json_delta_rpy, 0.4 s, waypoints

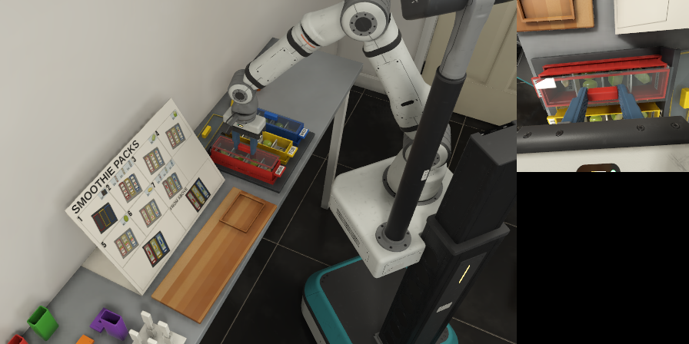R 344 391 941, 0 0 -100, 76 65 0, 43. Base. Camera -616 748 2003, 61 -25 -75, -38 -92 0

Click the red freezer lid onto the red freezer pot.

{"arm": {"position": {"x": -0.3, "y": 0.3, "z": -3.2}, "rotation": {"roll": 0.1, "pitch": 0.0, "yaw": 0.0}, "grip": 0.27}}
